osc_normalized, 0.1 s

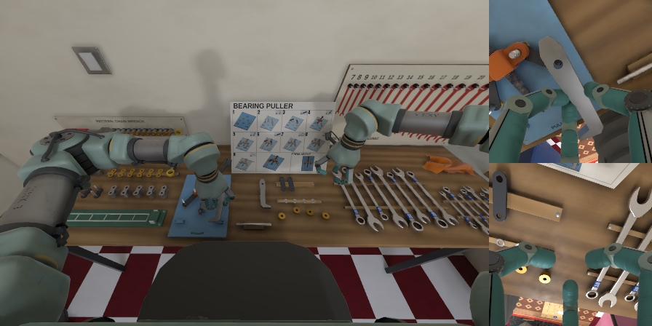R 500 -317 100, 0 0 -100, -25 -97 0, 35, tips 0 -26 133, 22 13 133, -22 13 133. L 401 93 75, 1 -5 -100, -3 -100 5, 13, tips 0 25 146, 7 -6 144, -7 -6 144. Base. Head 0 46. Camera 121 0 567, 69 0 -73, 0 -100 0

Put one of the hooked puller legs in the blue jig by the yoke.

[0.000, 0.000, 0.000, 0.000, 0.000, 0.000, 0.50, 0.000, 0.000, 0.000, 0.000, 0.000, 0.000, 0.000, 0.000, 0.000, 0.000, 0.000, 0.000, 0.000, 0.000, 0.000, 1.00, 0.000, 0.000, 0.000, 0.000, 0.000, 0.000, 0.000, 0.000, 0.000, 0.000, 0.000, 0.000, 0.000, 0.000]
